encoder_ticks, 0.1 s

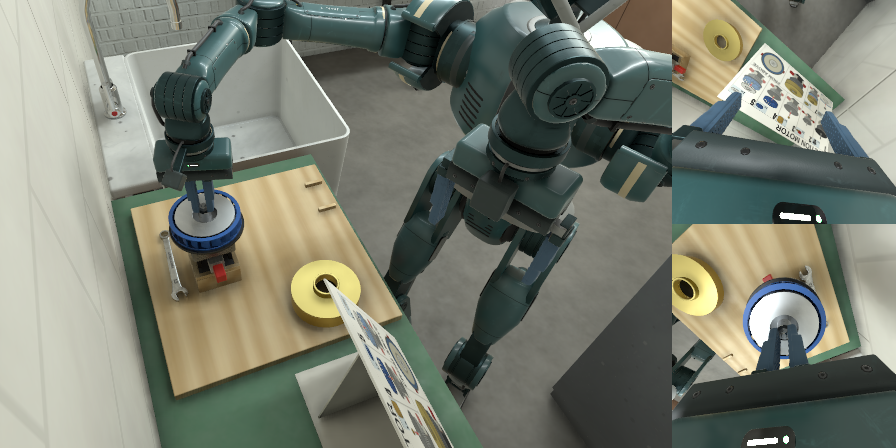R joints 99 45 -93 76 95 -95 162, 546 -296 206, 0 0 -100, 76 -65 0, 12. L joints 139 22 -118 75 -46 98 -136, 471 134 412, 0 0 -100, 0 100 0, 110. Torso joints 434. Base. Camera 866 232 839, -52 -40 -75, -66 74 6
3176,2562,993,2918,3134,966,3891,12,3634,2300,706,2898,1528,3160,503,110,434,0,0,2048

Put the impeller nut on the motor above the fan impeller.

3175,2560,995,2911,3138,963,3887,27,3634,2300,707,2898,1528,3160,503,110,434,0,0,2048
